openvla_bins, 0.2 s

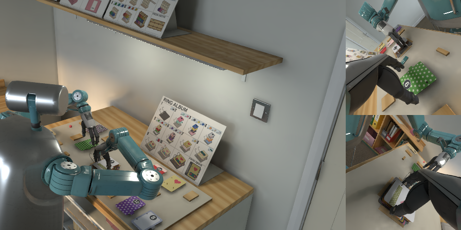R -325 229 1657, -6 89 45, -70 -36 61, 72, tips 15 3 125, 21 90 125, 4 91 125. L -430 122 1832, -7 90 44, -67 -37 64, 88, tips 15 5 124, 21 -98 126, 4 -98 126. Base. Camera 1005, 8 -89 -44

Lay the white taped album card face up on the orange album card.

128 128 128 128 128 128 154 128 123 128 128 130 128 128 129 128 128 128 128 128 128 128 235 128 128 128 128 128 128 128 128 128 128 128 128
